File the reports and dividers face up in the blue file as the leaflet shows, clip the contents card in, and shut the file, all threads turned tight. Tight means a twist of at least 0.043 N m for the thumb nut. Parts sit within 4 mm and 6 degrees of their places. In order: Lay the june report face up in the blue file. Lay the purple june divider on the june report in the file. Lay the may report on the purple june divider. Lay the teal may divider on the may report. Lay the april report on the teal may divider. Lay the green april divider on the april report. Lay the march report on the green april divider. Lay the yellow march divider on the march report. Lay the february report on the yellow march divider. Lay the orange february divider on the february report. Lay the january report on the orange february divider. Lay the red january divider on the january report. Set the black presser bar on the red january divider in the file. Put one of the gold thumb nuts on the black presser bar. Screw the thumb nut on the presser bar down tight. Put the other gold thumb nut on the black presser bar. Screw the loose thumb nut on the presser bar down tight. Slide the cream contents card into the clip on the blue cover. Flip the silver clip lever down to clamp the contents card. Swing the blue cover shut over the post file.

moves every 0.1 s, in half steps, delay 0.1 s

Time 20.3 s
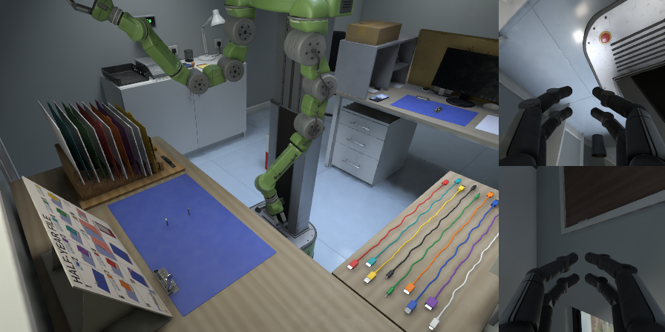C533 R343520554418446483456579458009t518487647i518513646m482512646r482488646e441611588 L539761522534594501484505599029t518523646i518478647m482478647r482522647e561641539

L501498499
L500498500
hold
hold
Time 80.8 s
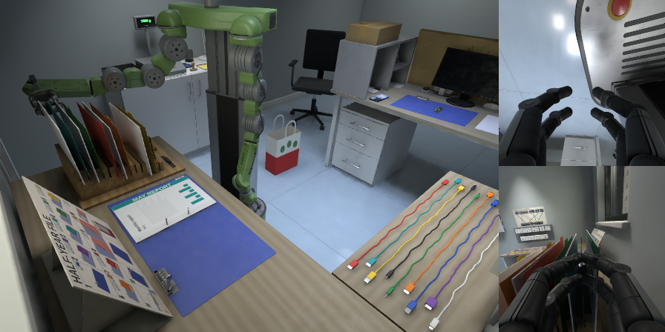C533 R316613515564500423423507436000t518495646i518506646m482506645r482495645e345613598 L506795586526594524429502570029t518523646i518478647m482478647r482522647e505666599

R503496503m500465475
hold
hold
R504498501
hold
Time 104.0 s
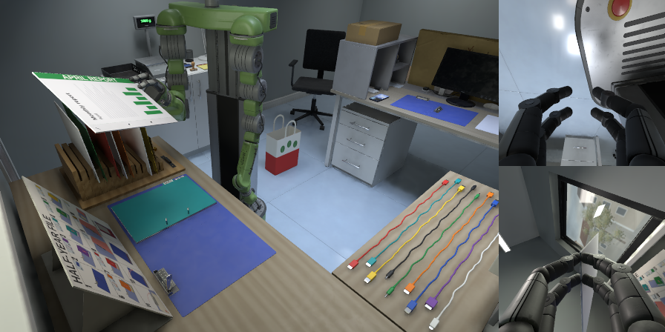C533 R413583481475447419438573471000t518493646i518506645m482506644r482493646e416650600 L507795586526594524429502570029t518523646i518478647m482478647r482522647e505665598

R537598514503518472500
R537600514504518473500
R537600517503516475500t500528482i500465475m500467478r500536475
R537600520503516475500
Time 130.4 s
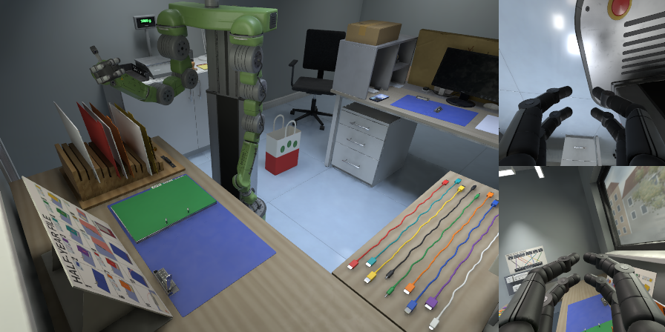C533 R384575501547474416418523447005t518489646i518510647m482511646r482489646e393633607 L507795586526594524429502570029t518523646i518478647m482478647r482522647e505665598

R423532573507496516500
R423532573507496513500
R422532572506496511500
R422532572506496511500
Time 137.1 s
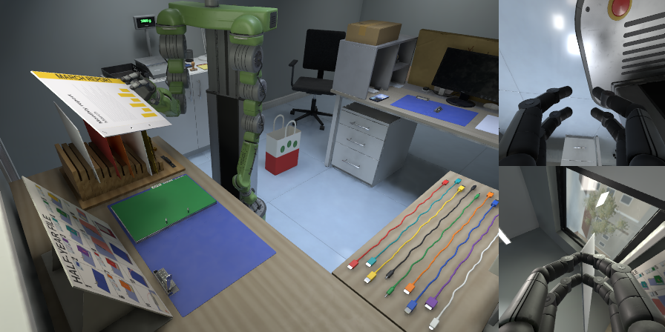C533 R408582477485450415438572469000t518494646i518506646m482506645r482494645e411643600 L506795586526594524429502570029t518523646i518478647m482478647r482522647e504665598

R540588514504522467500
R539592517504522467500i500463474m500466477
R539594520504522467500
R542596523506522469500
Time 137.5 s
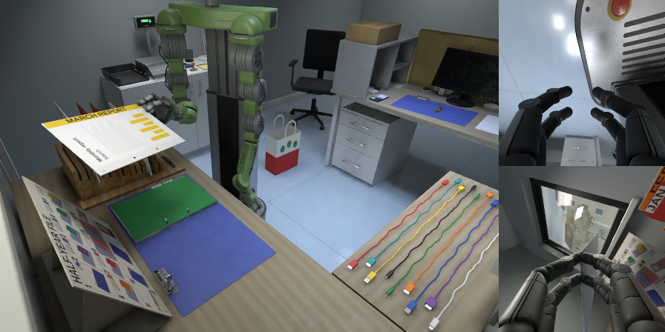C533 R416602479461460417452586482000t518493646i518506645m482506645r482494646e418650601 L507795586526594524429502570029t518523646i518478647m482478647r482522647e504665598

R544598524504522470500
R542596526503522472500
R544594527503520472500
R547594527504518473500
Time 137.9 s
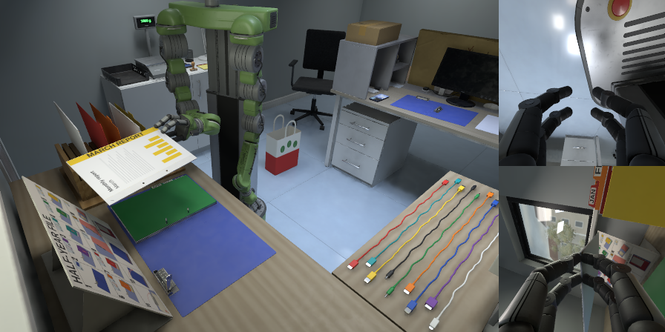C533 R425623485441474423470595492000t518493646i518506645m482506645r482494646e425652600 L507795586526594524429502570029t518523646i518478647m482478647r482522647e504665598

R548594529504518473500
R548590529506518475500
R547584527504518476500
R541570524503514480500
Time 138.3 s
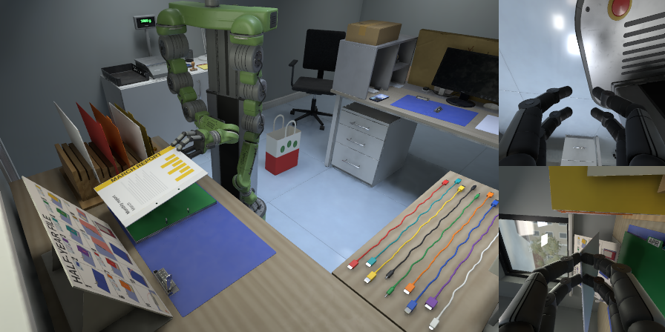C533 R436644491428490431487599499000t518493646i518506645m482506645r482494646e434650597 L507795586526594524429502570029t518523646i518478647m482478647r482522647e504665598

R531552520502510484500
R514526511t500528482i500464475r500536473
R501506504500502497500
hold
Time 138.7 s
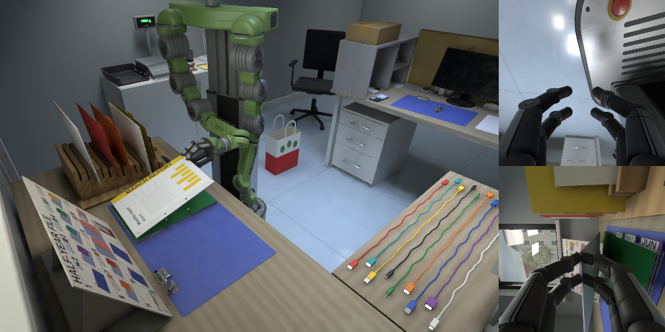C533 R441653494423497436496600501000t518493646i518506645m482506645r482494646e440648594 L507795586526594524429502570029t518523646i518478647m482478647r482522647e504665598

hold
hold
R500498503
R500506503497500500500
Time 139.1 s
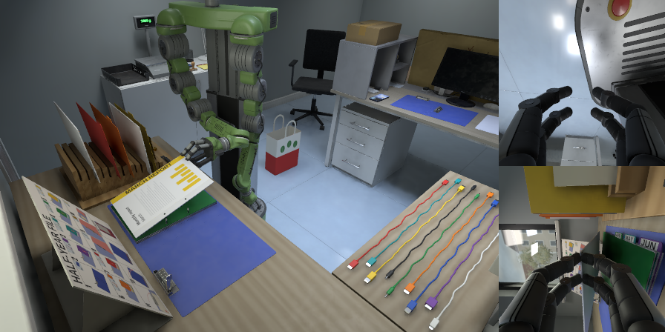C533 R441653494423498436496600501000t518493646i518506645m482506645r482494646e440648594 L507795586526594524429502570029t518523646i518478647m482478647r482522647e504665598

R499518504
R500526506499500499500
R500524506497500497500
R500520506
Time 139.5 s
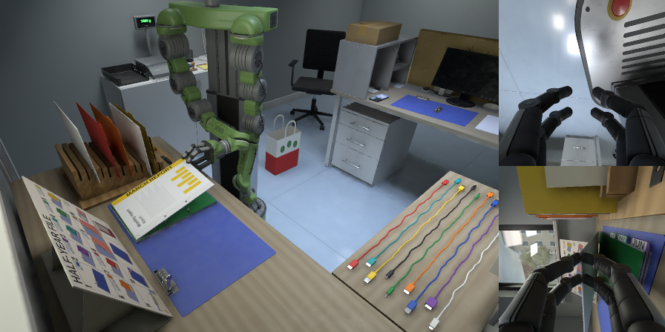C533 R441657494423498436497600500000t518493646i518506645m482506645r482494646e441648594 L507795586526594524429502570029t518523646i518478647m482478647r482522647e504665598

R500516503
R500512503
R500514503
R501516504
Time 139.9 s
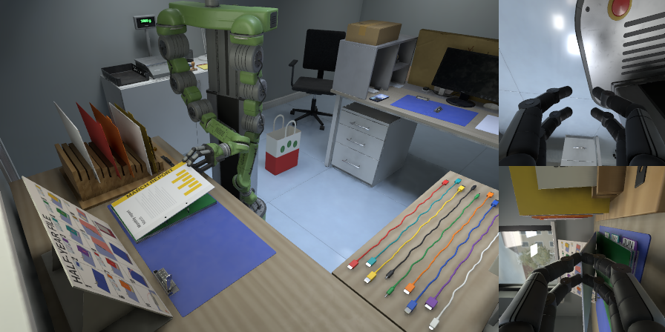C533 R441661495423498436498600500000t518493646i518506645m482506645r482494646e441648593 L507795586526594524429502570029t518523646i518478647m482478647r482522647e504665598

R501516504m501467478
R501516504
R501516504
R501512501504500501500
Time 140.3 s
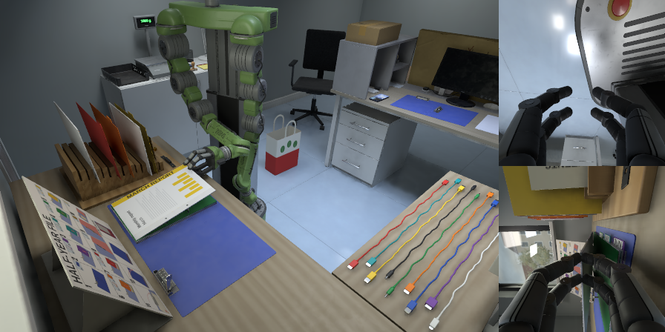C533 R442665495423498436498600500000t518494646i518506645m482506645r482494646e442648593 L507795586526594524429502570029t518523646i518478647m482478647r482522647e504665598

R500504500507498504500
R499500501508498506500
R499500501510500507500
R501498501508500509500
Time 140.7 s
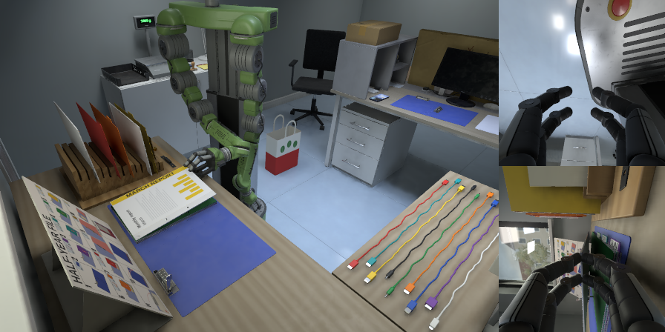C533 R442666495424499435494600505000t518494646i518506646m482506645r482494646e442649593 L507795586526594524429502570029t518523646i518478647m482478647r482522647e504665598

R503498500508500509500
R501498501508500506500
hold
R499500501
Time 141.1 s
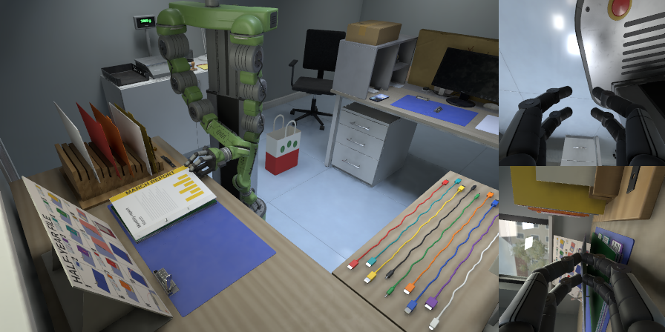C533 R443666495424499435489599511000t518494646i518506646m482506645r482494645e442648592 L507795586526594524429502570029t518523646i518478647m482478647r482522647e504665598

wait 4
R497498503
hold
R497500503
hold
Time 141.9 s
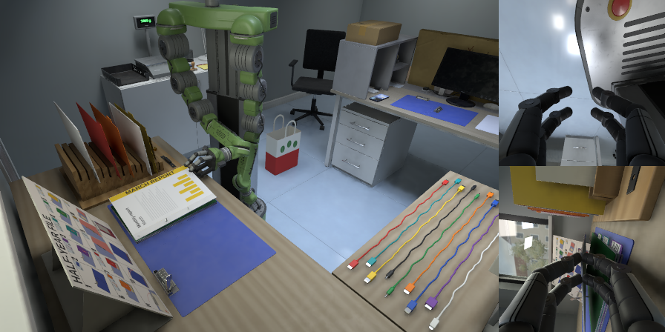C533 R442666495424499435489599511000t518494646i518506646m482506645r482494645e442648593 L507795586526594524429502570029t518523646i518478647m482478647r482522647e504665598

hold
R499498501507502490500t500521487i501471483m501474485r501529481
R499500501516504482500t500508496i500489495m500490496r500511495
R500500503517504477500t500499500i500501500m500501500r500499500
R500504503519504476500t500498500
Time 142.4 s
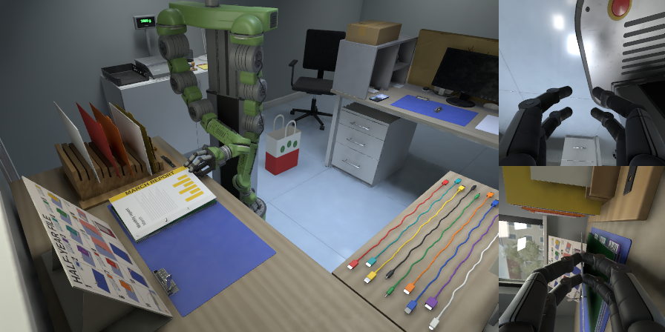C533 R442667495423507437496599516000t518494646i518507646m482507646r482494646e442648593 L507795586526594524429502570029t518523646i518478647m482478647r482522647e504665598

R499504501519504476500t500498500i500501499m500501499r500498500
R499504501519506476500t500498500i500500499m500501499r500498500
R499506501519506476500t500496500i500502499m500503499r500496500
R499506501517504477500t500498500i500501499m500502500r500498500
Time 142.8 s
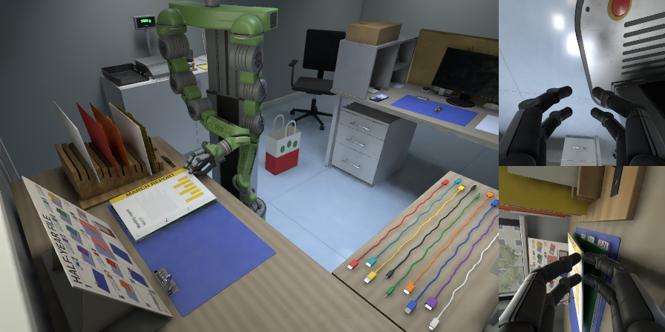C533 R442669495424529442514595529003t518492646i518510647m482510646r482491646e441646592 L507795586526594524429502570029t518523646i518478647m482478647r482522647e504665598

R499504501511502486500t500495500i500505499m500505501r500495500
hold
Rt500496501i500504500
Ri500502500r500498501
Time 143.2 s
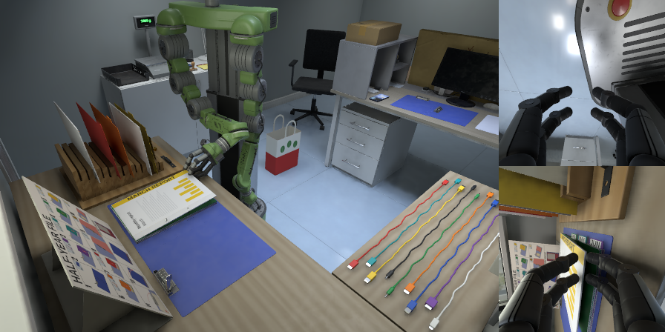C533 R442670495427542446524590536013t518487646i518515646m482513646r482487646e441644590 L507795586526594524429502570029t518523646i518478647m482478647r482522647e504665598

R503498506i500500501
R508498511m500501500
R517496517
R523494520i500499500
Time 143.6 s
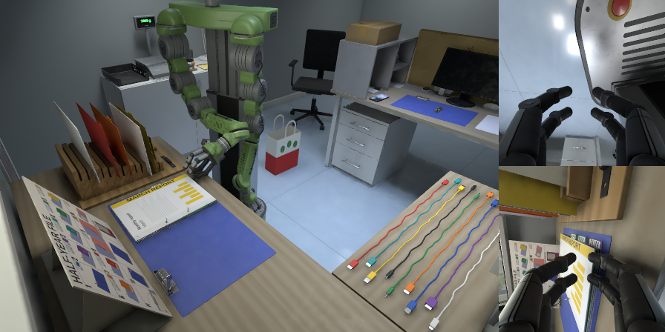C533 R443670496427542446524590536016t518485647i518517647m482515646r482485647e441644591 L507795586526594524429502570029t518523646i518478647m482478647r482522647e504665598

R515494516
hold
hold
hold
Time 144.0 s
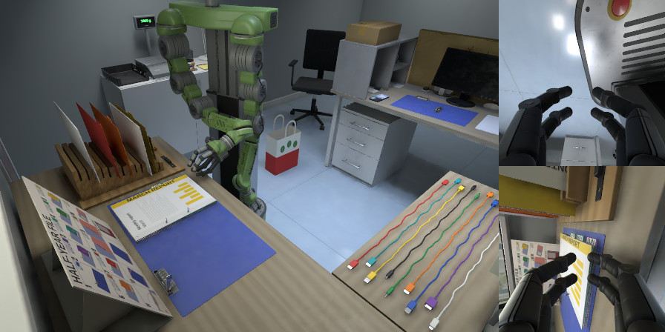C533 R447669499427541446524590536016t518485647i518516647m482516646r482485647e443644592 L507795586526594524429502570029t518523646i518478647m482478647r482522647e504665598

R479474490496496507500
R462448479491492514500
R449430471489488520500
R444420469487484524500
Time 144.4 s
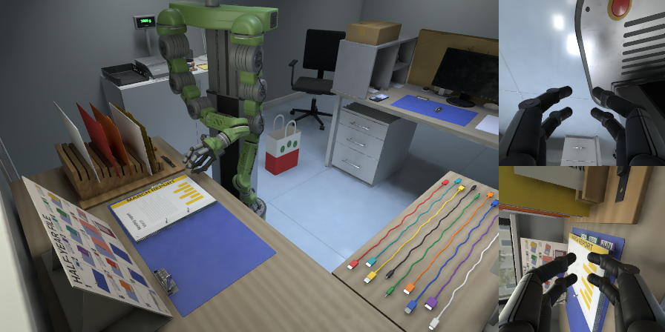C533 R441662496426535442517593534016t518485647i518516647m482516646r482485647e441645592 L507795586526594524429502570029t518523646i518478647m482478647r482522647e504665598

R442414467484484527500
R445410467484484527500
R449408469484482527500e466504514 Le501500501
R452408471483482528500t500503500i500497500m500498501r500503500
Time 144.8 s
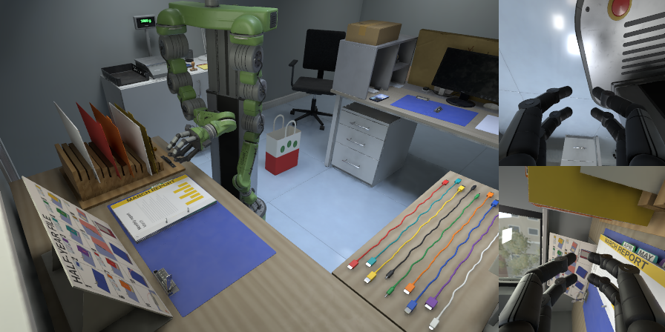C533 R430643488430515430496597525016t518485647i518516647m482516646r482485647e434647595 L507795586526594524429502570029t518523646i518478647m482478647r482522647e504665598

R455406474484482530500t500503499i500495498m500497499r500505498
R458404477483482531500t500511495i500484493m500485494r500516493
R462404479481480530500t500502499i500498499m500497499r500503499
R465404481481480530500t500507498i500491497m500490497r500509497
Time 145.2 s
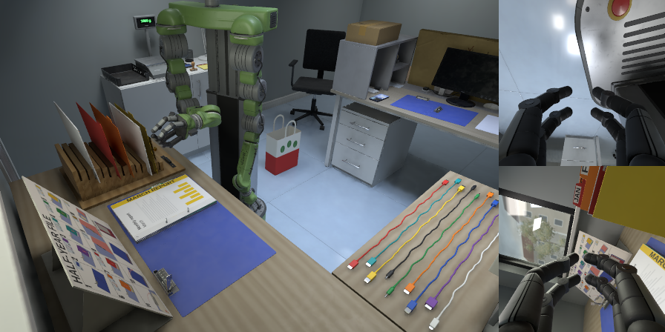C533 R421622482439492421472595512000t518491644i518507643m482509644r482494644e427648597 L507795586526594524429502570029t518523646i518478647m482478647r482522647e504665598

R469404486483480531500t500495503i500506504m500505503r500493503
R473408487483480531500t500496502
R476410490483480528500
R480412494483480528500i500503501
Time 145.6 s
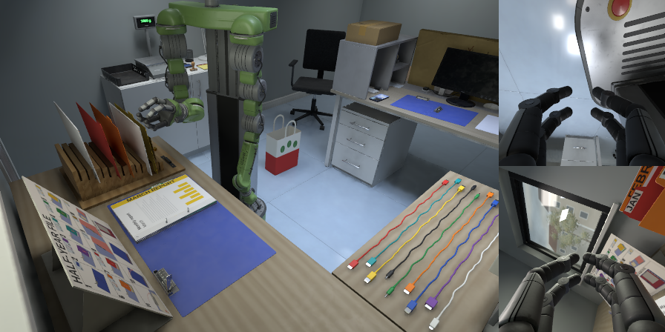C533 R415602478455470416452587495006t518488646i518511646m482511646r482489646e421649598 L507795586526594524429502570029t518523646i518478647m482478647r482522647e504665598

R483416500483480531500
R486418503483480531500
R487422507483480531500
R489428508484480530500
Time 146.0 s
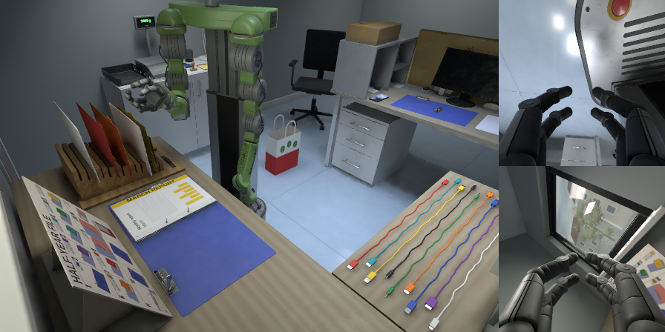C533 R412583477476453415436573477009t518487647i518512647m482513646r482488646e416648598 L507795586526594524429502570029t518523646i518478647m482478647r482522647e504665598

R486436511487480530500
R483444517490480532500t500502500i500498500m500498500r500502500
R474458522496480533500t500504498i500493497m500494498r500505498
R469472525501480533500t500502500i500498500m500498500r500501500
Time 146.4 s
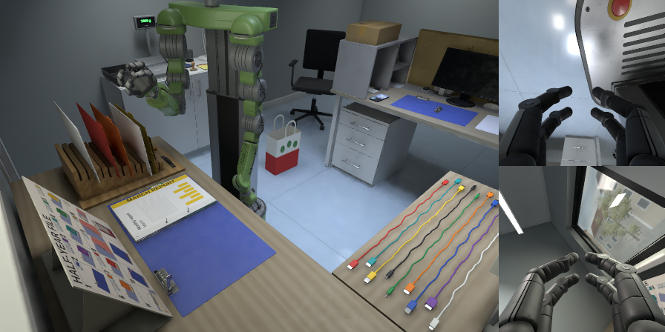C533 R409570479500443418426555462008t518488647i518512647m482512647r482488646e411643598 L507795586526594524429502570029t518523646i518478647m482478647r482522647e504665598

R464486529507480533500t500504499i500493498m500494498r500506498e470454530 Le501500501
R459498532513482533500t500509497i500488495m500488495r500512495e470474521
R455508534515482533500t500499501i500502501m500502501r500499501e467492510
R450516535515482533500t500497501
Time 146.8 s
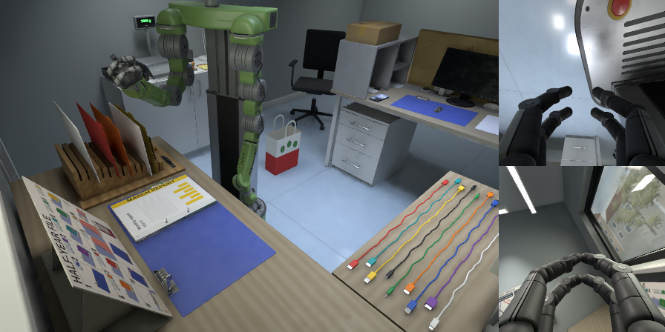C533 R402568485524451416420539454000t518493645i518505645m482506645r482494644e404634604 L507795586526594524429502570029t518523646i518478647m482478647r482522647e504665598

R443522545515484533500
R437526556514484531500e462500504
R436532569513488530500e462508510 Le501502499
R436538575513490527500e467508518
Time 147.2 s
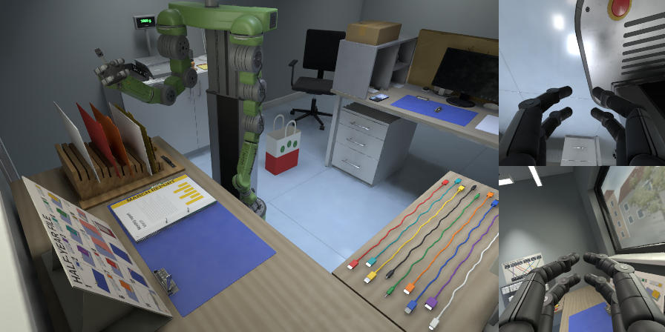C533 R389574496543468415418526449005t518489647i518510647m482511647r482490646e397633606 L506795586526594524429502570029t518523646i518478647m482478647r482522647e505665598

R437540579510494521500e476504527
R439540580508496517500e481506530
R442538583508498514500e487508530
R444540583507498513500e490508530
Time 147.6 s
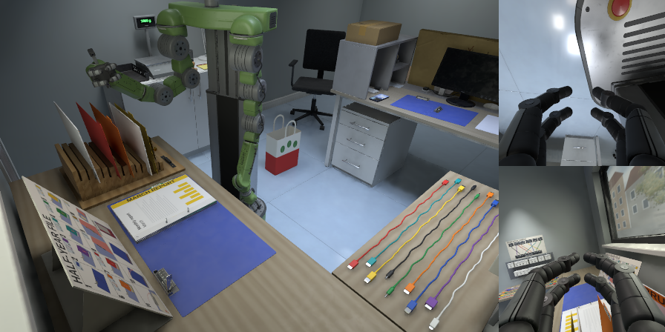C533 R376583513549482415417518448005t518489647i518510647m482511647r482490646e392635611 L506795586526594524429502570029t518523646i518478647m482478647r482522647e505665598

R444540583506498511500e491506528
R443540582506500511500e489506525
R443540582506500511500e487504524
R443542582506498511500e484502521
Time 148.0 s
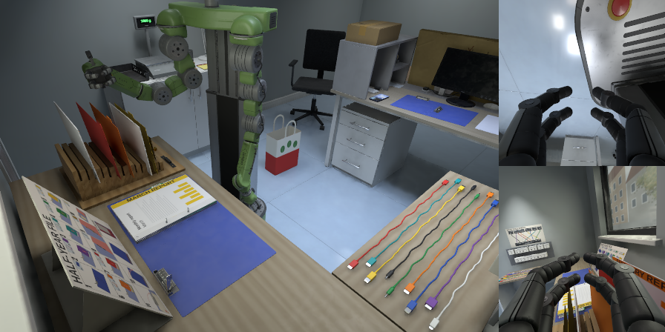C533 R363593530550490414415514449005t518489647i518510647m482511647r482490646e390637618 L506795586526594524429502570029t518523646i518478647m482478647r482522647e505665598

R446544582506498511500e480500520
R449550579506498511500e479502518
R463564570504494510500e486508517
R481578561503488509500e493512513
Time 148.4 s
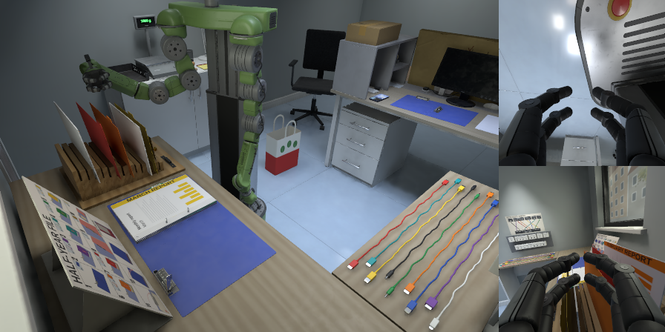C533 R351603548551498414414509450005t518489647i518510647m482511647r482490646e386637622 L506795586526594524429502570029t518523646i518478647m482478647r482522647e505665598

R507590541503482506500e506518509
R525596526500480503500e513520504
R532586513499482501500
R531566506500484500500
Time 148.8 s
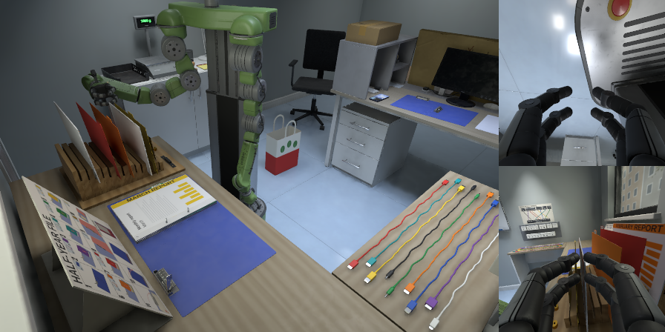C533 R353623556560500420420507440005t518489647i518510647m482511647r482490646e387641625 L506795586526594524429502570029t518523646i518478647m482478647r482522647e505665598

R520534500
R508510500
R503500500
hold
hold
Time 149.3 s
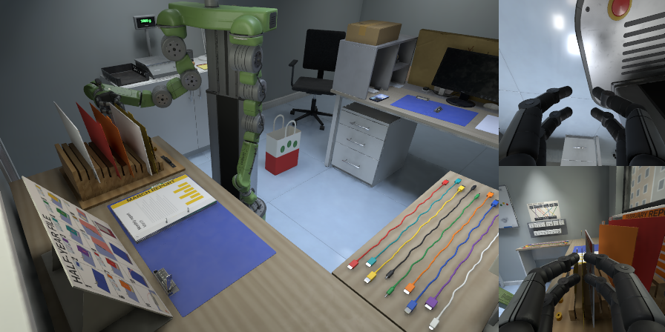C533 R356629557564500423424507436005t518489647i518510647m482511647r482490646e389643625 L506795586526594524429502570029t518523646i518478647m482478647r482522647e505665598

hold
hold
R504498499
hold
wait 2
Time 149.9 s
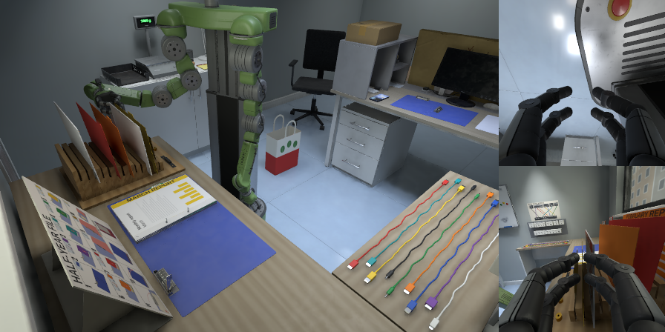C533 R357629556564500423424507436005t518489647i518510647m482511647r482490646e389643625 L506795586526594524429502570029t518523646i518478647m482478647r482522647e505665598

R509500492
R516502482
R516502485
R511500492
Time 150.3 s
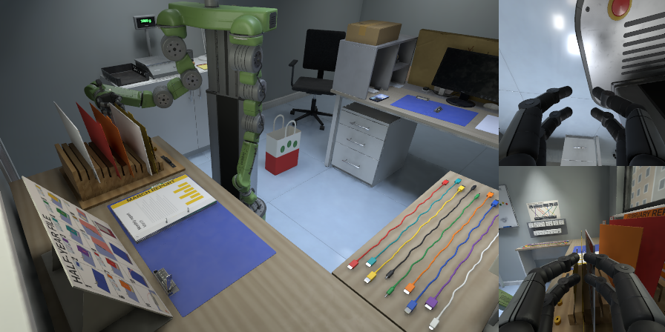C533 R359630554564500423424507436005t518489647i518510647m482511647r482490646e390643625 L506795586526594524429502570029t518523646i518478647m482478647r482522647e505665598

R507498496
R507498496t500503500i500497500m500497500r500502500
R506500497t500505500i500495500m500495500r500504500
R504500499i500495500m500495500r500505500
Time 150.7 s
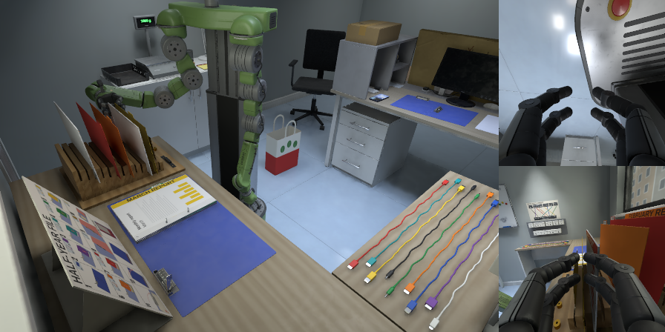C533 R360630553564500423424507436003t518491647i518509647m482510647r482490646e391644624 L506795586526594524429502570029t518523646i518478647m482478647r482522647e505665598

R504500499t500504500i500495500m500495500r500505500
Rt500505497i500491496m500492496r500507497
Rt500516491i500476486m500477486r500521487
Rt500525484i500465474m500465475r500534476
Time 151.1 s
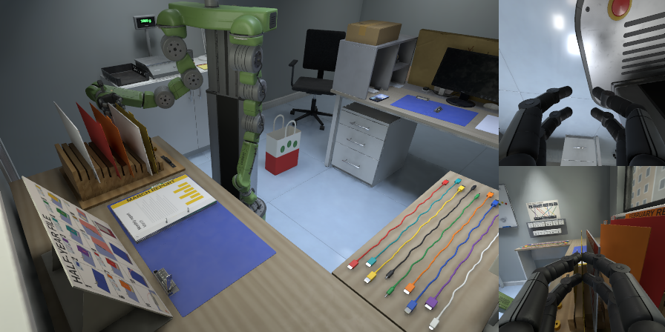C533 R360630553564500423424507436000t518493647i518506647m482507647r482493647e392644625 L506795586526594524429502570029t518523646i518478647m482478647r482522647e505665598

R501494501t500527482i500463472m500463473r500536473
R497474503t500526483i500464473m500464474r500535475
R493446504
R493420501497500500500
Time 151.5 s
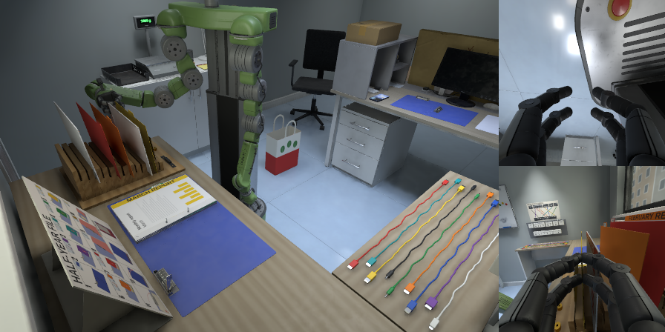C533 R360626553564500423424507436000t518495646i518505646m482505646r482495645e391643624 L506795586526594524429502570029t518523646i518478647m482478647r482522647e505665598

R497402494494500497500
R506394486493500493500
R513392476490500490500
R523398466487502487500
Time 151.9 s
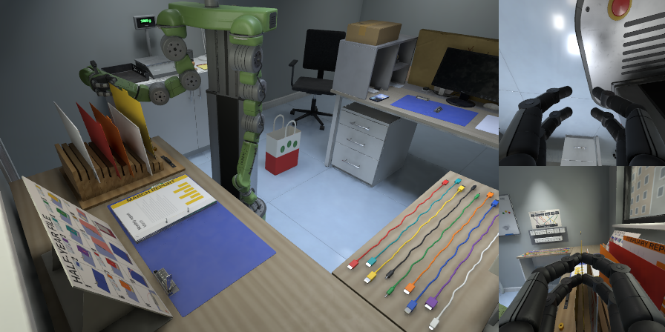C533 R360605551564496424424507436000t518495646i518505646m482505646r482495645e387639623 L506795586526594524429502570029t518523646i518478647m482478647r482522647e505665598

R529404458486506486500
R541420445487508482500
R551438432489510477500
R557454421492514474500
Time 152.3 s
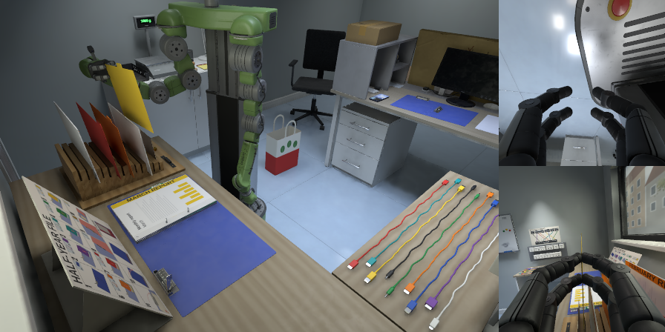C533 R367586540560482422423511437000t518495646i518505646m482505646r482495645e387636619 L506795586526594524429502570029t518523646i518478647m482478647r482522647e505665598

R560466416492516472500
R561472414493516470500
R561474414493516470500
R561476411492516469500
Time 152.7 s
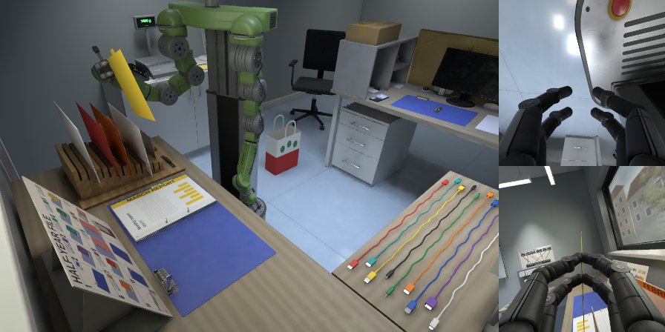C533 R379578522547468418420524445000t518495646i518505646m482505646r482495645e396638618 L506795586526594524429502570029t518523646i518478647m482478647r482522647e505665598

R561478411490518467500
R560482410492518466500
R559486408492518466500
R559488408492518466500
